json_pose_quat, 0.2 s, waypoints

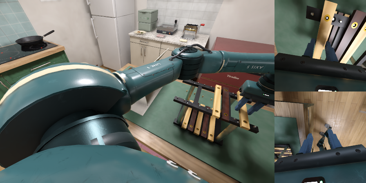R 387 -391 322, 0 1 -100, -73 -68 0, 46. L 599 65 206, 0 0 -100, -44 90 0, 31. Base. Head 57 43. Camera 74 70 569, 40 62 -68, 84 -54 0
{"right": {"position": [0.387, -0.391, 0.322], "rotation": [0.003, -0.918, 0.397, 0.004], "gripper": 0.046}, "left": {"position": [0.599, 0.065, 0.206], "rotation": [0.001, -0.225, 0.974, 0.002], "gripper": 0.031}, "base": [0.000, 0.000, 0.000], "head": [0.999, 0.749]}

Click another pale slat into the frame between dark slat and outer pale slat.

{"right": {"position": [0.388, -0.391, 0.322]}, "head": [0.997, 0.749]}
